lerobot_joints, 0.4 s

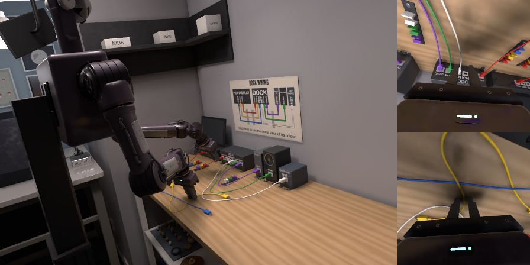R joints 4 13 -45 90 -12 -72 45, 408 -12 16, 24 5 -97, -24 97 -1, 20. L joints 34 11 -39 61 -19 -57 58, 668 109 90, 50 3 -86, -7 100 0, 23. Torso joints 930. Base. Camera -182 -983 554, 56 80 -22, 79 -59 -15
{"right_j1.pos": 4.2, "right_j2.pos": 12.7, "right_j3.pos": -44.9, "right_j4.pos": 90.4, "right_j5.pos": -12.2, "right_j6.pos": -71.6, "right_j7.pos": 44.5, "right_grip.pos": 18, "left_j1.pos": 34.5, "left_j2.pos": 11.4, "left_j3.pos": -39.4, "left_j4.pos": 61.5, "left_j5.pos": -18.6, "left_j6.pos": -57.1, "left_j7.pos": 58.3, "left_grip.pos": 21, "t1.pos": 930.1, "forward.pos": 0.0, "left.pos": 0.0, "turn_left.pos": 0.0}

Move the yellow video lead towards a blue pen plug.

{"right_j1.pos": 4.2, "right_j2.pos": 12.6, "right_j3.pos": -44.9, "right_j4.pos": 90.0, "right_j5.pos": -12.2, "right_j6.pos": -71.4, "right_j7.pos": 44.4, "right_grip.pos": 0, "left_j1.pos": 34.5, "left_j2.pos": 11.4, "left_j3.pos": -39.4, "left_j4.pos": 61.4, "left_j5.pos": -18.6, "left_j6.pos": -57.1, "left_j7.pos": 58.3, "left_grip.pos": 21, "t1.pos": 930.1, "forward.pos": 0.0, "left.pos": 0.2, "turn_left.pos": 0.0}
